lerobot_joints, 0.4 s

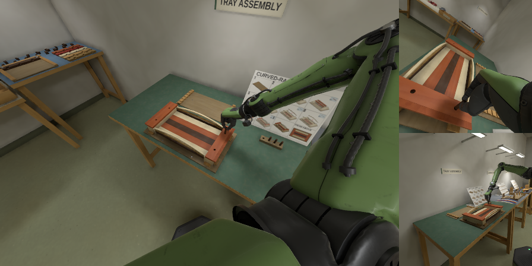R joints -45 123 112 -4 104, 476 -328 122, 1 1 -100, 90 43 2, 0, tips 15 36 124, 16 56 125, 7 44 66, -10 38 58. Torso joints 744. Base. Head -23 52. Camera 120 -30 633, 57 -24 -78, -39 -92 0
{"j1.pos": -44.6, "j2.pos": 123.0, "j3.pos": 112.2, "j4.pos": -3.8, "j5.pos": 104.0, "grip.pos": 0, "thumb_x.pos": 15.2, "thumb_y.pos": 36.3, "thumb_z.pos": 124.1, "index_x.pos": 16.0, "index_y.pos": 55.8, "index_z.pos": 125.4, "middle_x.pos": 6.8, "middle_y.pos": 43.7, "middle_z.pos": 66.0, "ring_x.pos": -9.9, "ring_y.pos": 37.7, "ring_z.pos": 58.4, "t1.pos": 744.5, "forward.pos": 0.0, "left.pos": 0.0, "turn_left.pos": 0.0, "pan.pos": -22.9, "tilt.pos": 51.5}

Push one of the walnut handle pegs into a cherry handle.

{"j1.pos": -44.5, "j2.pos": 122.9, "j3.pos": 112.1, "j4.pos": -3.7, "j5.pos": 103.9, "grip.pos": 0, "thumb_x.pos": 16.2, "thumb_y.pos": 50.1, "thumb_z.pos": 119.4, "index_x.pos": 18.0, "index_y.pos": 42.1, "index_z.pos": 120.3, "middle_x.pos": 6.7, "middle_y.pos": 43.7, "middle_z.pos": 65.8, "ring_x.pos": -9.9, "ring_y.pos": 38.2, "ring_z.pos": 58.7, "t1.pos": 736.3, "forward.pos": 0.0, "left.pos": 0.0, "turn_left.pos": 0.0, "pan.pos": -22.9, "tilt.pos": 51.5}
